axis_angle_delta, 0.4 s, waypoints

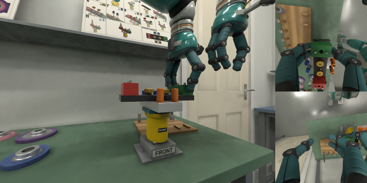R 346 -346 235, 1 0 -100, 8 100 0, 40, tips 0 -29 146, 12 28 147, -12 28 147. L 402 -234 173, 2 -1 -100, -100 3 -2, 46, tips 0 32 145, 12 -31 146, -12 -31 146. Base. Head -18 0. Camera 184 -28 160, 95 -31 0, -31 -95 0

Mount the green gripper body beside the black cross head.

right position: 0.1 0.0 0.0; gripper: 4.0; thumb: 0.0 0.0 0.0; index: 0.0 0.0 0.0; middle: 0.0 0.0 0.0
left position: 0.0 0.1 0.2; rotation: 0.94 0.28 -0.21 0.3; gripper: 3.1; thumb: 0.0 -2.0 -0.5; index: 0.0 1.6 -0.3; middle: 0.0 1.6 -0.3
base: 0.0 0.0 0.0
head: 0.1 0.0
